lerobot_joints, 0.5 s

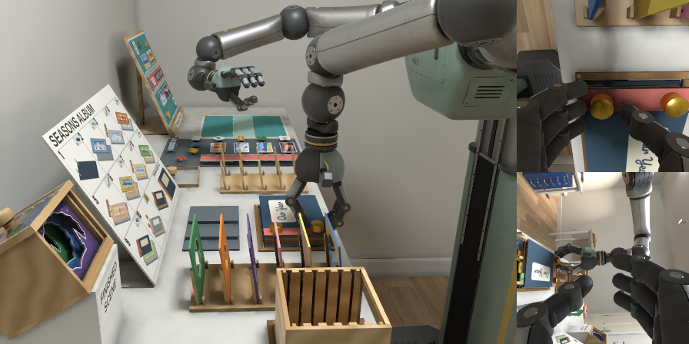R joints 89 33 -106 63 -58 96 17, 531 -92 229, -55 84 -1, -1 0 100, 20, tips 0 -20 145, 23 18 146, 0 18 147, -23 18 147. L joints 112 53 -122 123 -71 3 -31, 432 270 50, 0 0 -100, 99 -13 0, 33, tips 0 26 145, 23 -24 146, 0 -25 147, -23 -24 146. Torso joints 724. Base. Camera 628 1124 471, -9 -93 -35, -100 9 1
{"right_j1.pos": 89.4, "right_j2.pos": 33.0, "right_j3.pos": -105.5, "right_j4.pos": 63.5, "right_j5.pos": -58.0, "right_j6.pos": 96.4, "right_j7.pos": 16.7, "right_grip.pos": 16, "right_thumb_x.pos": 0.0, "right_thumb_y.pos": -19.7, "right_thumb_z.pos": 145.0, "right_index_x.pos": 23.0, "right_index_y.pos": 17.8, "right_index_z.pos": 146.3, "right_middle_x.pos": 0.0, "right_middle_y.pos": 17.6, "right_middle_z.pos": 146.6, "right_ring_x.pos": -23.0, "right_ring_y.pos": 17.8, "right_ring_z.pos": 146.6, "left_j1.pos": 111.5, "left_j2.pos": 53.4, "left_j3.pos": -122.2, "left_j4.pos": 123.4, "left_j5.pos": -70.9, "left_j6.pos": 2.7, "left_j7.pos": -30.5, "left_grip.pos": 26, "left_thumb_x.pos": 0.0, "left_thumb_y.pos": 26.0, "left_thumb_z.pos": 144.5, "left_index_x.pos": 23.0, "left_index_y.pos": -24.5, "left_index_z.pos": 146.1, "left_middle_x.pos": 0.0, "left_middle_y.pos": -24.8, "left_middle_z.pos": 146.6, "left_ring_x.pos": -23.0, "left_ring_y.pos": -23.8, "left_ring_z.pos": 146.2, "t1.pos": 724.2, "forward.pos": 0.0, "left.pos": 0.0, "turn_left.pos": 0.0}

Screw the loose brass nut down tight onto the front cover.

{"right_j1.pos": 89.4, "right_j2.pos": 33.0, "right_j3.pos": -105.6, "right_j4.pos": 63.4, "right_j5.pos": -57.9, "right_j6.pos": 96.5, "right_j7.pos": 16.7, "right_grip.pos": 16, "right_thumb_x.pos": 0.0, "right_thumb_y.pos": -20.1, "right_thumb_z.pos": 144.9, "right_index_x.pos": 23.0, "right_index_y.pos": 18.4, "right_index_z.pos": 146.1, "right_middle_x.pos": 0.0, "right_middle_y.pos": 17.7, "right_middle_z.pos": 146.5, "right_ring_x.pos": -23.0, "right_ring_y.pos": 17.6, "right_ring_z.pos": 146.8, "left_j1.pos": 108.1, "left_j2.pos": 54.8, "left_j3.pos": -117.7, "left_j4.pos": 123.3, "left_j5.pos": -73.7, "left_j6.pos": 1.6, "left_j7.pos": 37.1, "left_grip.pos": 26, "left_thumb_x.pos": 0.0, "left_thumb_y.pos": 25.5, "left_thumb_z.pos": 144.4, "left_index_x.pos": 23.0, "left_index_y.pos": -24.8, "left_index_z.pos": 146.0, "left_middle_x.pos": 0.0, "left_middle_y.pos": -24.4, "left_middle_z.pos": 146.5, "left_ring_x.pos": -23.0, "left_ring_y.pos": -24.2, "left_ring_z.pos": 146.3, "t1.pos": 725.0, "forward.pos": 0.0, "left.pos": 0.0, "turn_left.pos": 0.0}
